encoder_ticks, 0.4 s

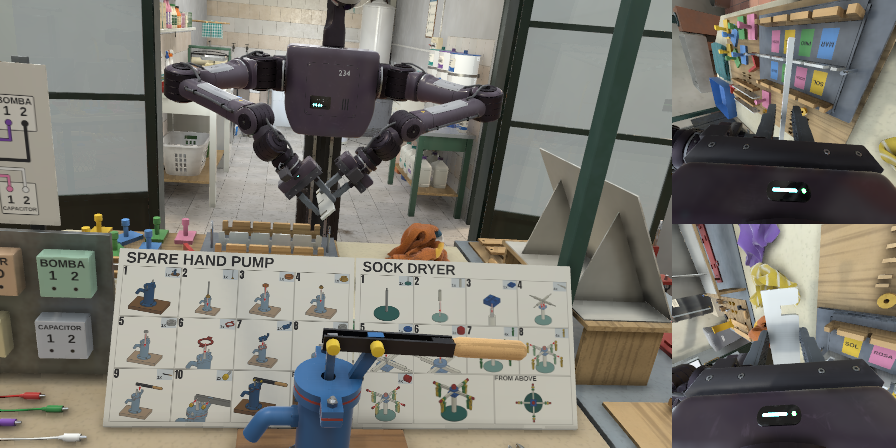R joints 84 46 -96 98 -44 21 -33, 501 -28 225, -1 71 -71, 0 -71 -71, 43. L joints 85 49 -101 118 -36 8 157, 411 -13 226, 1 -71 -70, -1 70 -71, 23. Torso joints 833. Base. Camera 1864 -144 664, -94 10 -34, 8 99 8
2999,2570,955,3165,1551,2290,1671,43,3016,2607,894,3387,1637,2133,3840,23,833,0,0,2048

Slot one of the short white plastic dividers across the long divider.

2999,2570,955,3165,1550,2292,1671,33,3016,2606,895,3386,1637,2134,3840,0,833,0,0,2048
